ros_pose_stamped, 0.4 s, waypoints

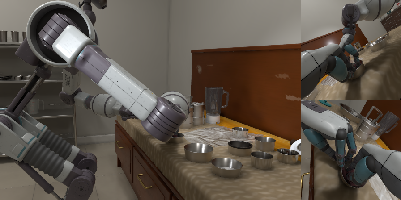R 602 149 584, -4 3 -100, 49 87 0, 0, tips 20 39 152, 29 58 153, 6 57 152. L 556 175 608, 56 -30 -78, -68 38 -63, 0, tips 18 -48 152, 31 -60 154, 6 -64 155. Base. Camera 278 -1213 1012, 14 98 -16, 99 -14 1
right_pose: {position: {x: 0.6023, y: 0.1487, z: 0.5838}, orientation: {x: -0.253, y: -0.967, z: -0.008, w: 0.024}}
right_gripper: {position: 0.0000}
right_thumb: {thumb_x: 0.0203, thumb_y: 0.0391, thumb_z: 0.1524}
right_index: {index_x: 0.0295, index_y: 0.0578, index_z: 0.1533}
right_middle: {middle_x: 0.0062, middle_y: 0.0572, middle_z: 0.1524}
left_pose: {position: {x: 0.5564, y: 0.1750, z: 0.6083}, orientation: {x: -0.478, y: 0.812, z: -0.287, w: 0.173}}
left_gripper: {position: 0.0000}
left_thumb: {thumb_x: 0.0184, thumb_y: -0.0480, thumb_z: 0.1521}
left_index: {index_x: 0.0314, index_y: -0.0598, index_z: 0.1540}
left_middle: {middle_x: 0.0056, middle_y: -0.0636, middle_z: 0.1549}
base: {forward: 0.0000, left: 0.0000, turn_left: 0.000}

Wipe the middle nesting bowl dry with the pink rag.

right_pose: {position: {x: 0.6234, y: 0.1382, z: 0.5809}, orientation: {x: -0.253, y: -0.967, z: -0.008, w: 0.026}}
right_thumb: {thumb_x: 0.0245, thumb_y: 0.0646, thumb_z: 0.1435}
right_index: {index_x: 0.0285, index_y: 0.0423, index_z: 0.1462}
right_middle: {middle_x: 0.0068, middle_y: 0.0516, middle_z: 0.1494}
left_pose: {position: {x: 0.5570, y: 0.1748, z: 0.6052}, orientation: {x: -0.479, y: 0.813, z: -0.285, w: 0.170}}
left_thumb: {thumb_x: 0.0196, thumb_y: -0.0495, thumb_z: 0.1511}
left_index: {index_x: 0.0311, index_y: -0.0612, index_z: 0.1541}
left_middle: {middle_x: 0.0059, middle_y: -0.0614, middle_z: 0.1540}
